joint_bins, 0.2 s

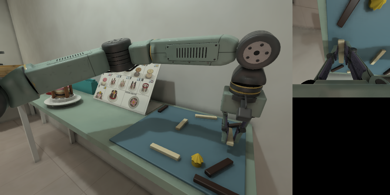R joints 35 107 95 69 85 92 86, 495 -592 65, 21 -4 -98, 14 99 -1, 17. Torso joints 618. Base. Camera 82 -474 295, 89 33 -32, 35 -94 2

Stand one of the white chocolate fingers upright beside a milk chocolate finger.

103 140 120 159 116 138 82 29 128 128 128 128
